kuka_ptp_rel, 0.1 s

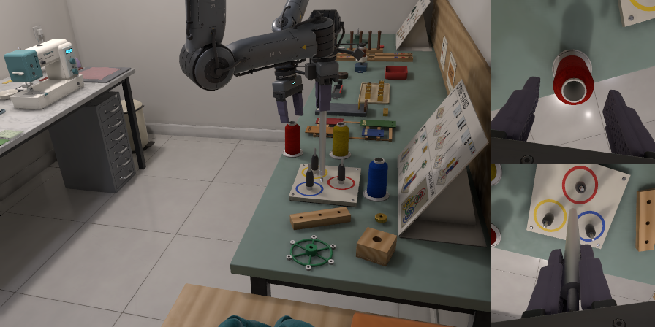R joints -12 2 -45 107 -43 -100 -119, 200 41 253, 0 0 -100, 44 -90 0, 17. L joints 23 57 -119 113 17 -51 -114, 75 238 136, 13 -6 -99, -44 -90 0, 66. Torso joints 776. Base. Camera 347 -1099 688, -28 84 -47, 96 28 -7

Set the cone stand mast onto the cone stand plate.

R: PTP_REL {A1 0.17, A2 0.28, A3 -0.24, A4 -0.28, A5 0.00, A6 0.42, A7 0.32}
R: GRIP(0.3)
